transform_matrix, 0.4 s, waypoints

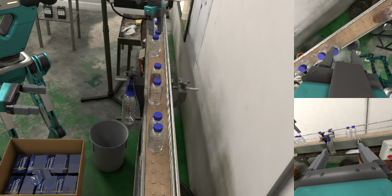R 471 -64 907, 63 77 -8, 77 -64 0, 94. L 380 583 942, 19 2 -98, 4 -100 -1, 53. Camera 1184 -328 1535, -51 57 -64, 69 72 10
right matrix: 0.052 0.772 0.633 0.471 0.067 -0.635 0.769 -0.064 0.996 0.002 -0.085 0.907; gripper: 0.094
left matrix: 0.981 0.036 0.191 0.380 0.032 -0.999 0.021 0.583 0.192 -0.015 -0.981 0.942; gripper: 0.053

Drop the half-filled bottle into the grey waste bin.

right matrix: 0.052 0.772 0.633 0.471 0.067 -0.635 0.770 -0.064 0.996 0.002 -0.085 0.907
left matrix: 0.916 0.273 0.292 0.441 0.250 -0.962 0.113 0.514 0.312 -0.030 -0.950 0.938; gripper: 0.064
